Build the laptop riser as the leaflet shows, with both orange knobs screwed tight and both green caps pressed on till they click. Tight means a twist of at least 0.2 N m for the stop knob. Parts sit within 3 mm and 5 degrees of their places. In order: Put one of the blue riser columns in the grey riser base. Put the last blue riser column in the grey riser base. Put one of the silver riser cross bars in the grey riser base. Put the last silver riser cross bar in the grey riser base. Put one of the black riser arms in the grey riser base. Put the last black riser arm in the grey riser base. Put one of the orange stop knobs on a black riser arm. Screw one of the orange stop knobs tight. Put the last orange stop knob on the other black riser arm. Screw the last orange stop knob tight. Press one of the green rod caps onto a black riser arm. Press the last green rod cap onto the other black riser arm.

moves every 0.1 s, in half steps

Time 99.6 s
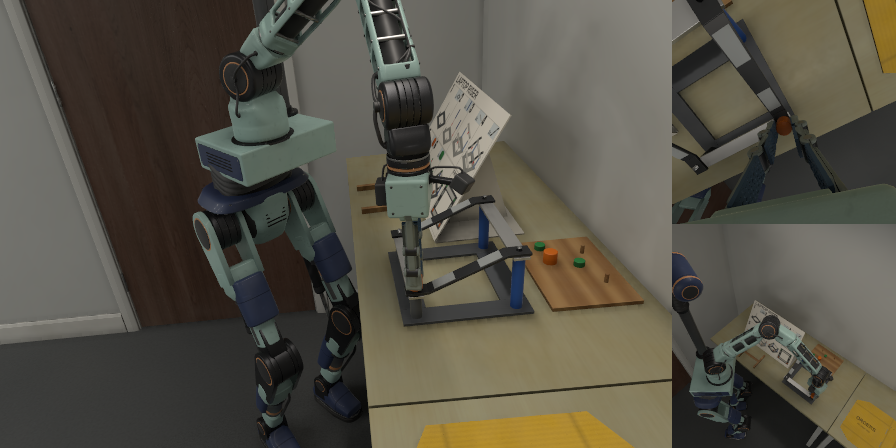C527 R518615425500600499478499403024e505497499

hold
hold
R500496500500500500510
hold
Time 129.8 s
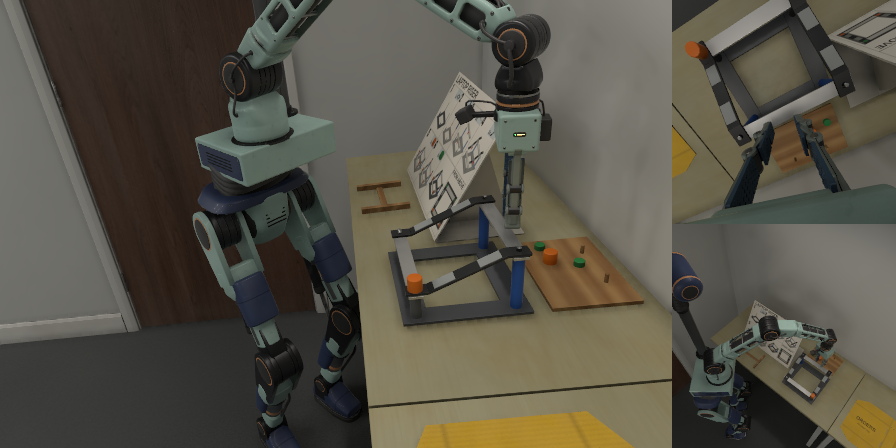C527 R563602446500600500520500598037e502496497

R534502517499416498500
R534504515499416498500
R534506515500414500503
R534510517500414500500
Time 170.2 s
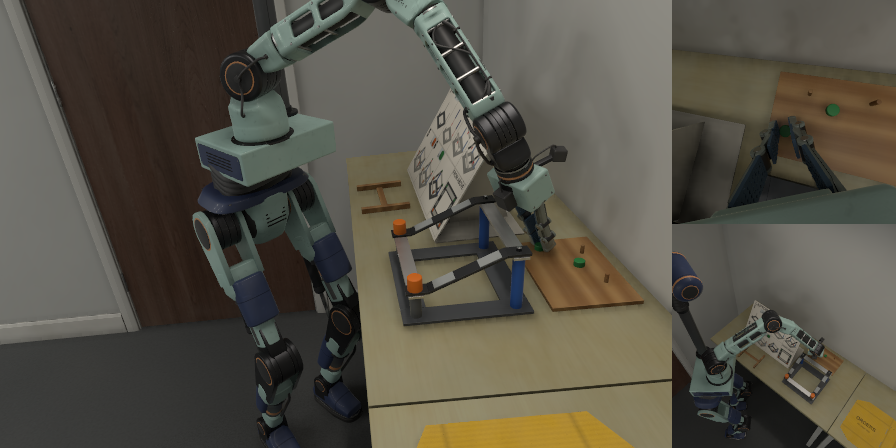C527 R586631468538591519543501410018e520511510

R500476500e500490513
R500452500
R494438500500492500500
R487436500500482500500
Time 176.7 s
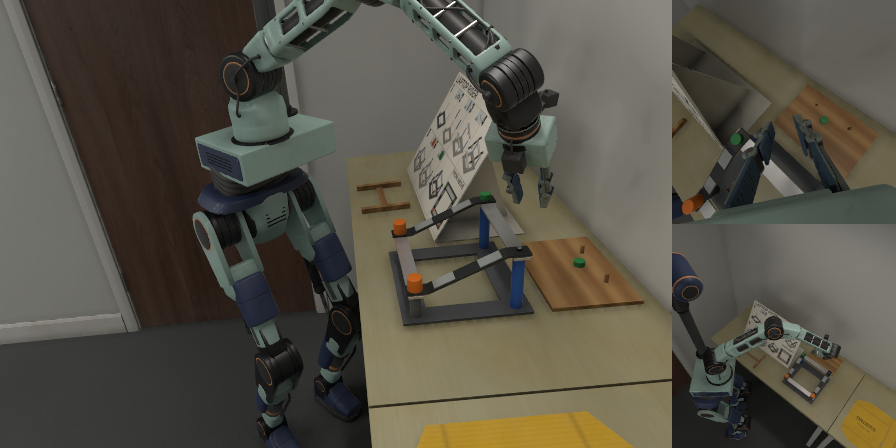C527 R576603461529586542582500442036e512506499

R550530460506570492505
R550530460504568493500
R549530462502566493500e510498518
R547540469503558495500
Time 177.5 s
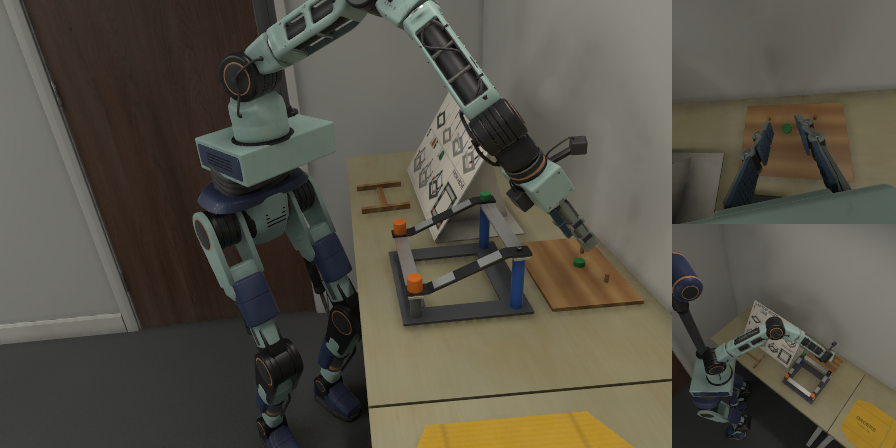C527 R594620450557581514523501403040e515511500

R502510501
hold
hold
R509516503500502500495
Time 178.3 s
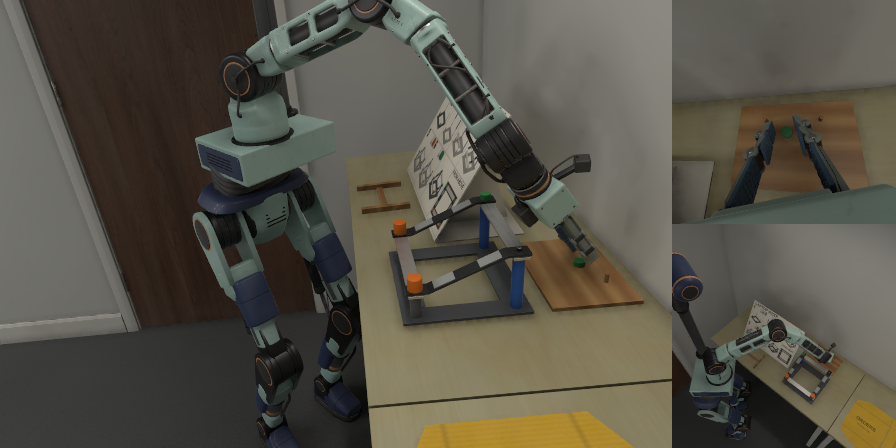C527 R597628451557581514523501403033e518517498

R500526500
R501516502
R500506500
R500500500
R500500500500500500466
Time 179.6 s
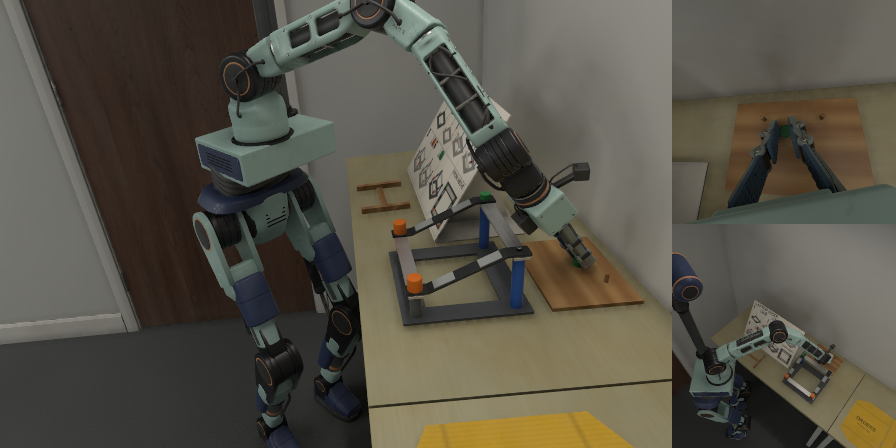C527 R597631451557581514523501403018e518520498

R498454501
R493440498500504500500e494458521
R486438494500510500500e489450524
R469438487500522500500e479436527
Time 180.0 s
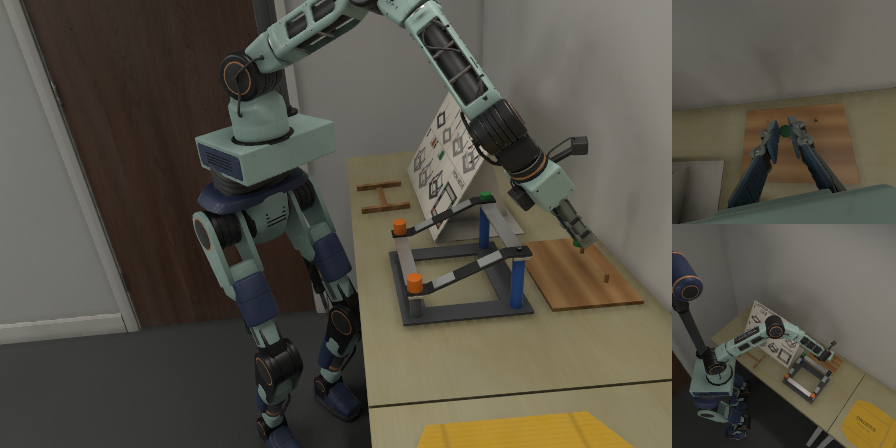C527 R595618450558581510517501401018e516511501

R449440478502536499500e469428530
R432446470502546499500
R421452466501554502500
R416456463501558502500
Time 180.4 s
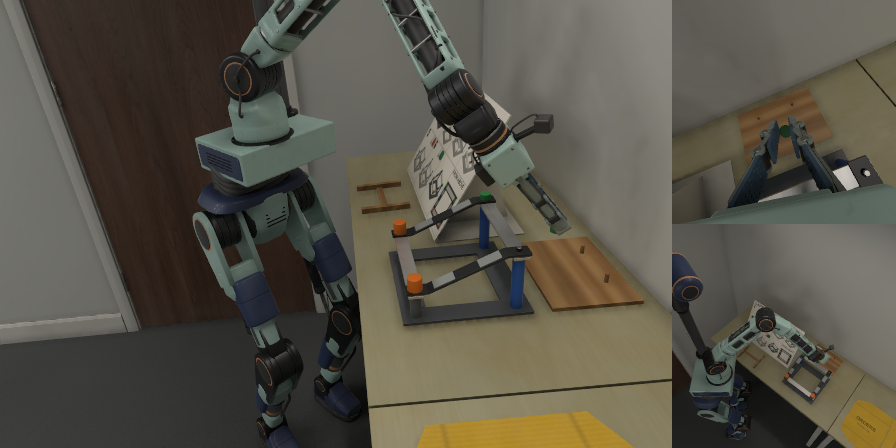C527 R580607444559580489481501402018e508494508

R414456464501558502500
R413456462501558502500
R416458463501558502500e472454544
R422466465501554502500e479466542
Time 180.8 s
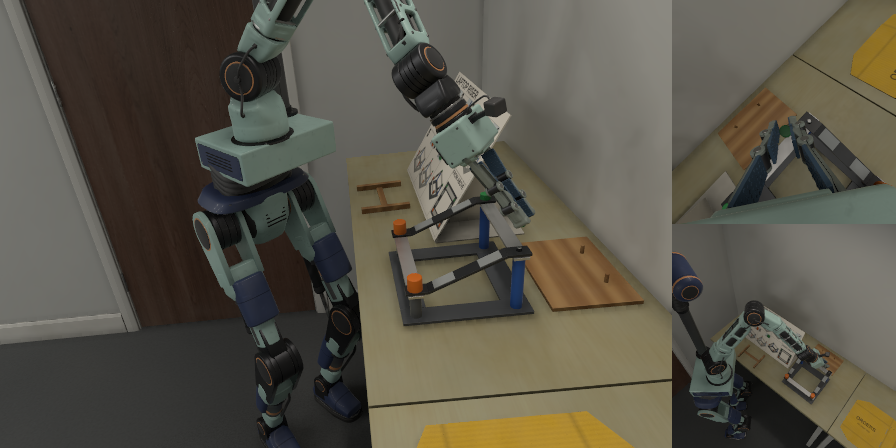C527 R561597436549580466442502419018e500482517

R434480470501548502500
R456506480501532502500
R480524489499514502500
R494524495
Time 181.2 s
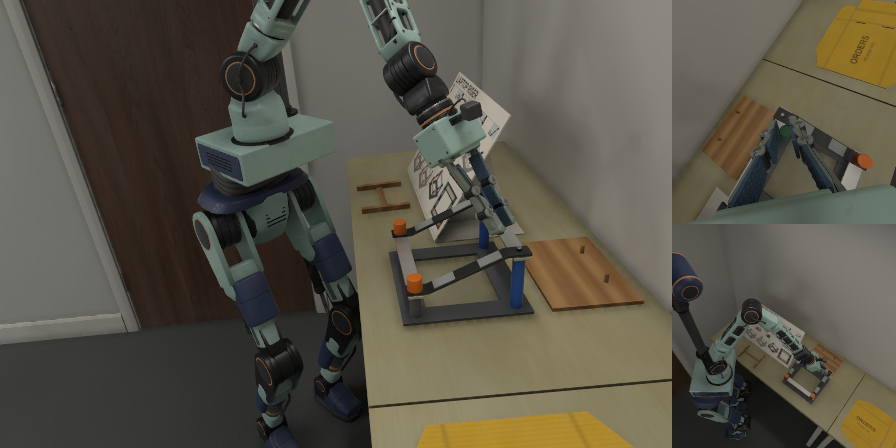C527 R553598432541581458427501431018e499480520

R500508500500502500500
hold
hold
R515502487
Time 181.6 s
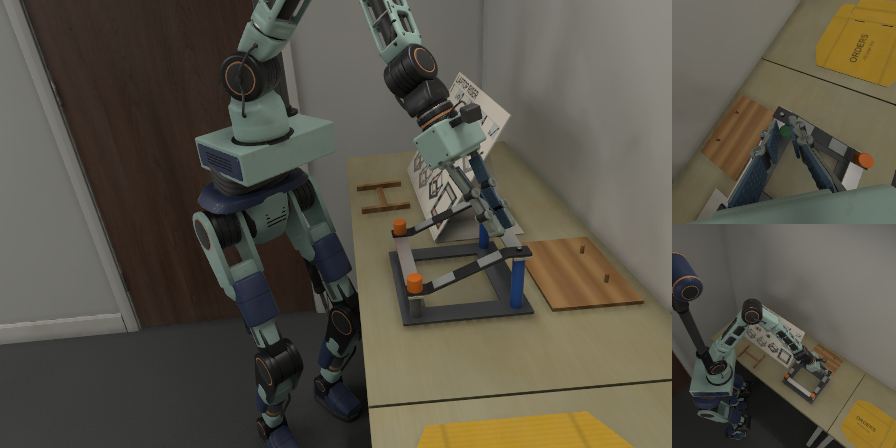C527 R553599432541581457426501432018e499481519

R528504475
R532508469
R527506473498500499500
R518506484
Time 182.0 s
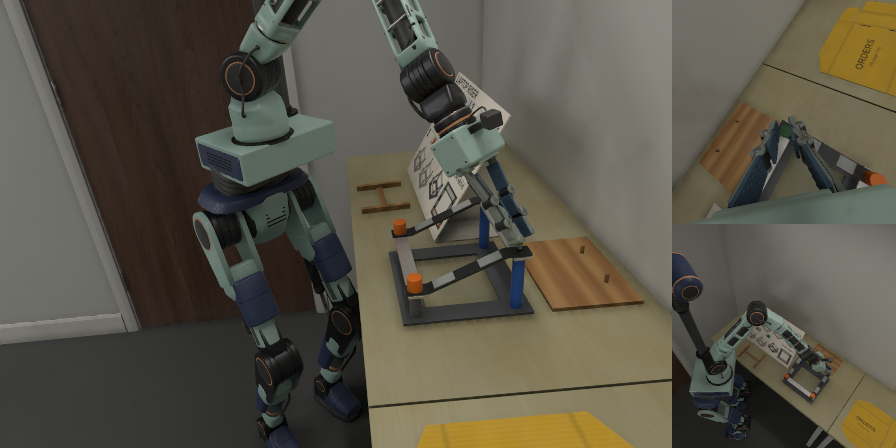C527 R560601426541580457427501432018e504485517

R508508493
R504510499
R500512500
hold
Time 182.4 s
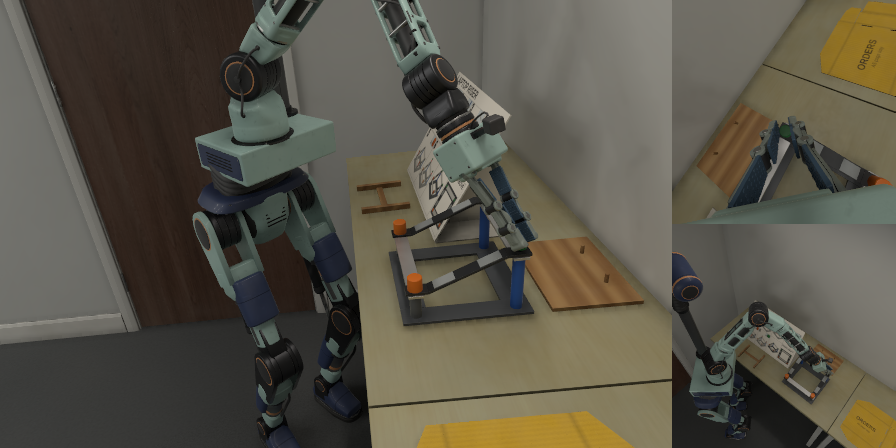C527 R560602426541580456427501432018e504487515

R498506501
hold
hold
R500506500
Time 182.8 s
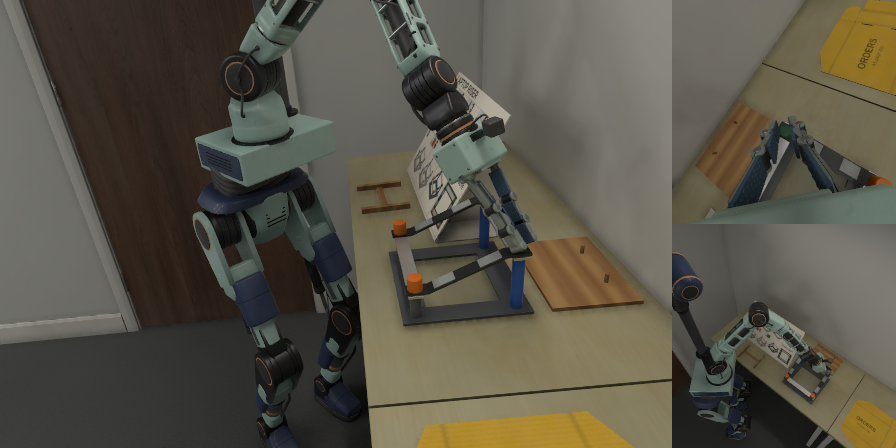C527 R560603426541580457427501432018e504487515

R502514499
R500520500
R500526500
R502526501
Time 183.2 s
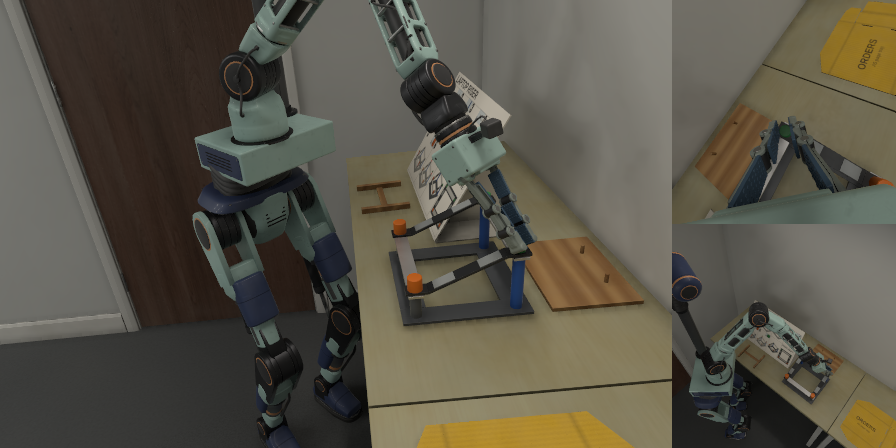C527 R560604426542579456427501432018e505488514

hold
hold
R502518501
R502510501
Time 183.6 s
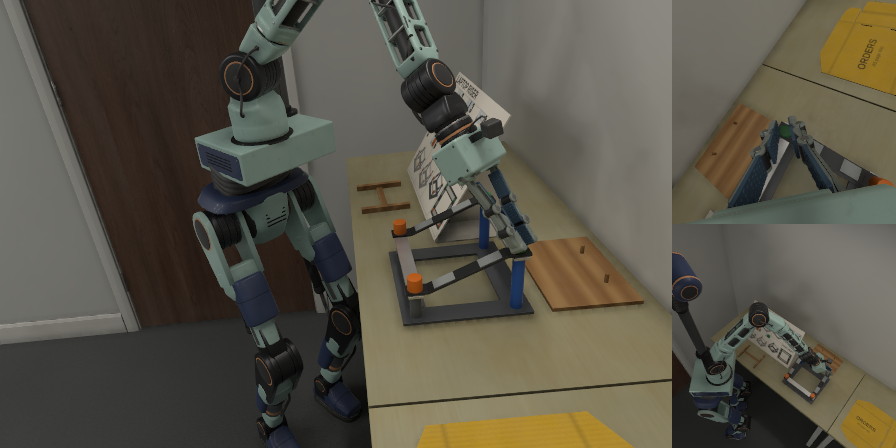C527 R560604426542579456427501432018e505487514

R501502502
R501496502
hold
R501494502
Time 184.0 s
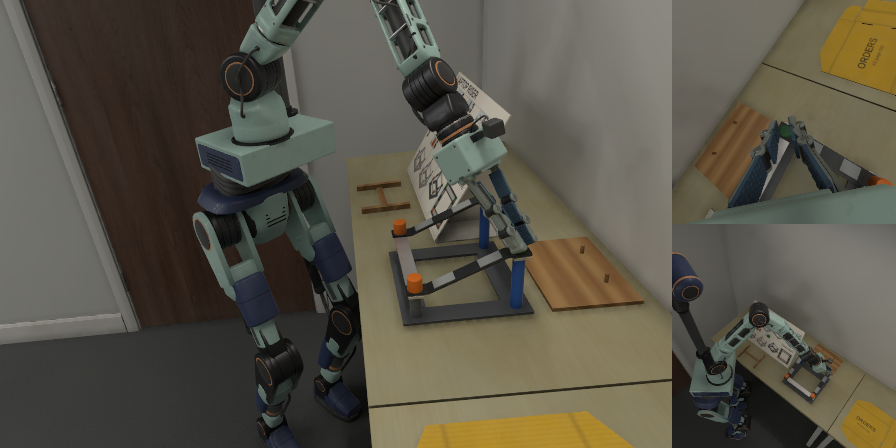C527 R560604426541580457427501432018e504487514

hold
hold
R501496502
R500498500500500500515
hold
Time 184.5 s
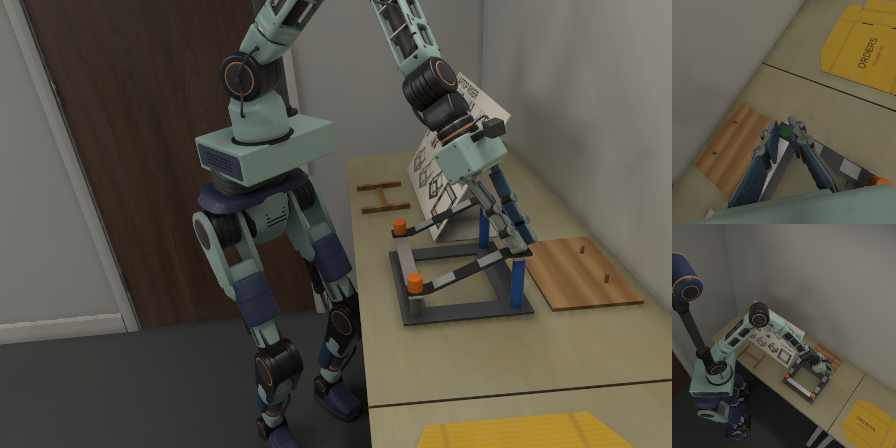C527 R560604426541580457427501432018e504487514

hold
hold
hold
R499504502
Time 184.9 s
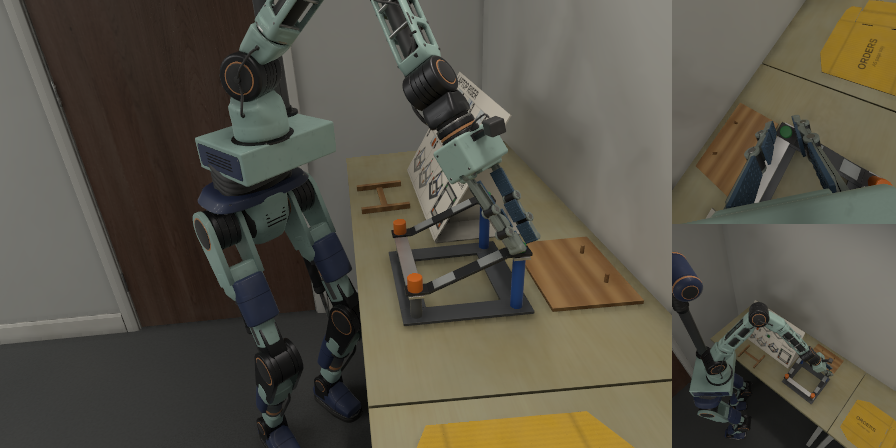C527 R560603426541580457427501432033e504487515

hold
hold
hold
hold
R494478506
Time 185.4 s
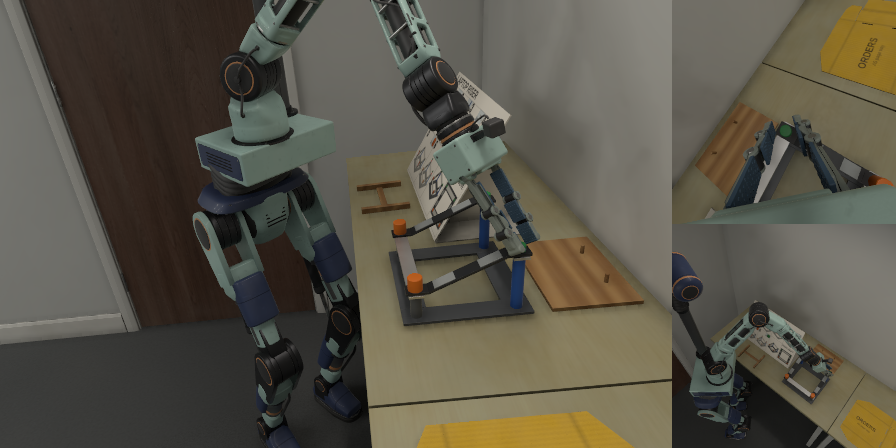C527 R560604426541580457427501432033e504487514

R487452512500500500523
R476430524
R465424536500500500540
R457420544500500500540
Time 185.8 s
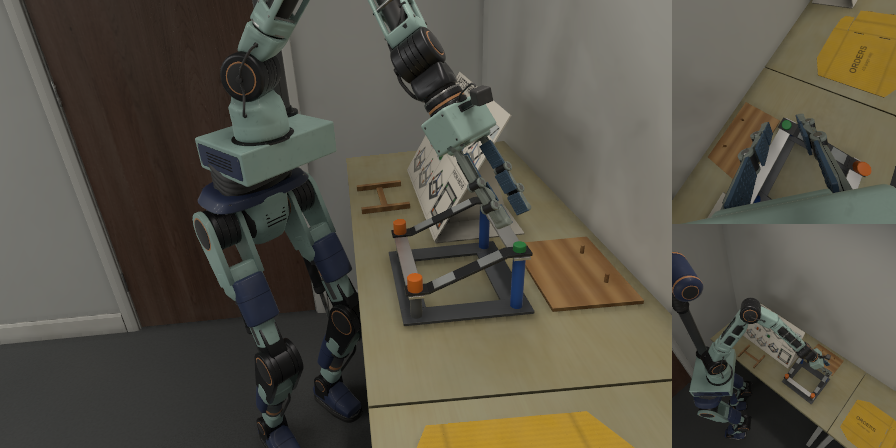C527 R555590431541580456427501432051e496478522

R452422548500500500540
R452426548502500501540
R455434545502500501540
R465448536501500502540
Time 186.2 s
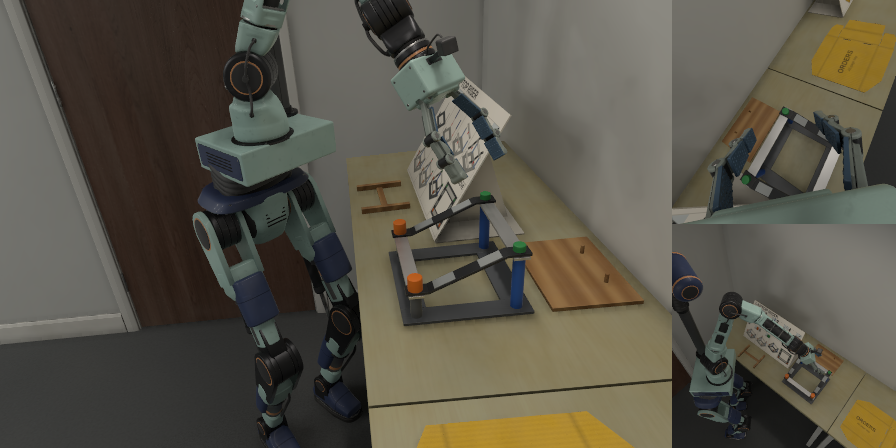C527 R545574441542580457427501432107e482468535

R476466524501500502531
R488484510
R497496503
R500500500
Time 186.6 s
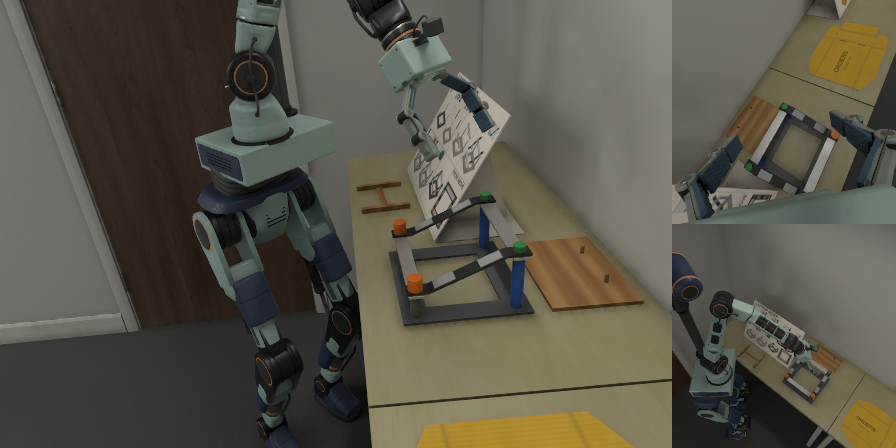C527 R542569444541580457427501432138e477465539

hold
hold
hold
hold
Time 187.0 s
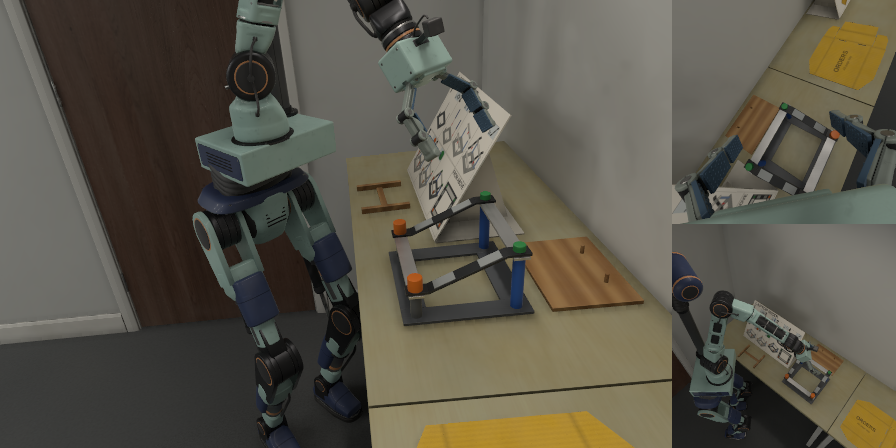C527 R542569444541580457427501432138e477465539

hold
hold
hold
hold
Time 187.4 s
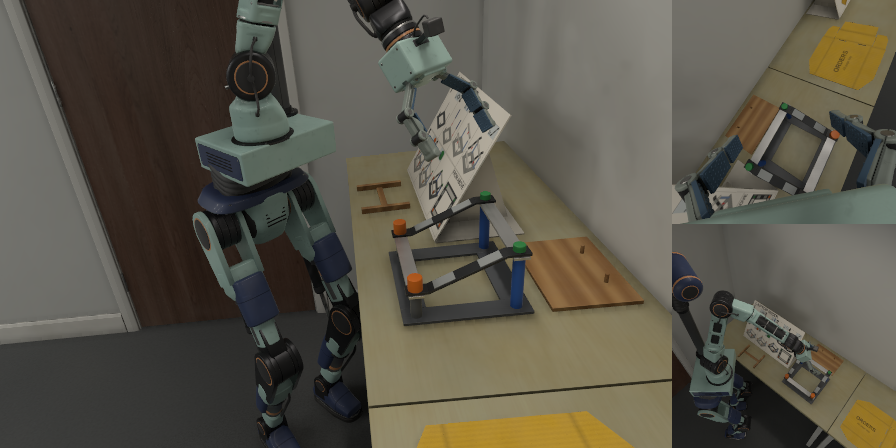C527 R542569444541580457427501432138e477465539

done
